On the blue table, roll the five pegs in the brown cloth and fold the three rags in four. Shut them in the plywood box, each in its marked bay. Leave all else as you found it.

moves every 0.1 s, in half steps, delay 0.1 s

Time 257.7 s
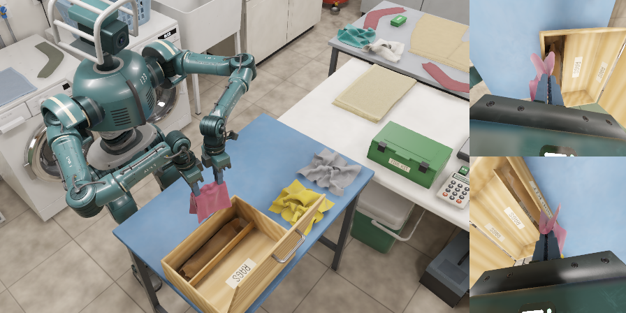C545 R461761463516598492446516582003e389721430 L479760476506598484555483418004e501701556

R539488460491470495500 L529490483491470497500e498490499
R536490464491472497500 L527490484491472495500e497488497
R527492471492478497500 L519492487493478496500e497490497
R517496482495486496500 L511496493496486499500
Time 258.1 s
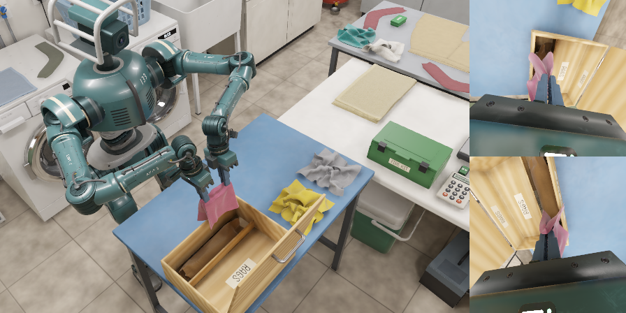C545 R468759455520597490430522568003e390717430 L485758473513597479570476432004e501700556

L506496496
R503500497498498499500
L500500500
R500500500
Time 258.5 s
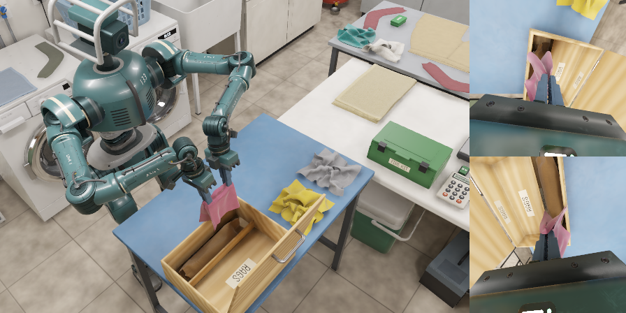C545 R470758454522597489428524565003e390717430 L486758472514597478572475436004e500699556

hold
hold
hold
hold
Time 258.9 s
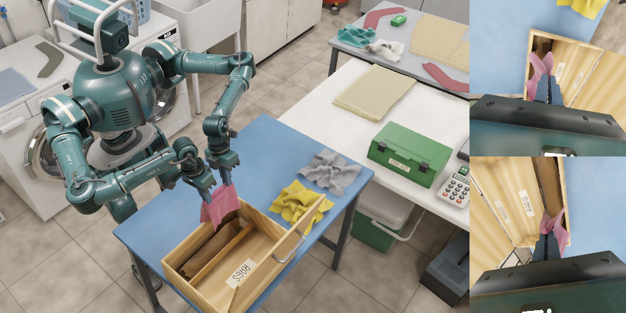C545 R470758454522597489428524565003e390717430 L486758472514597478572475435004e500699556

hold
hold
hold
hold
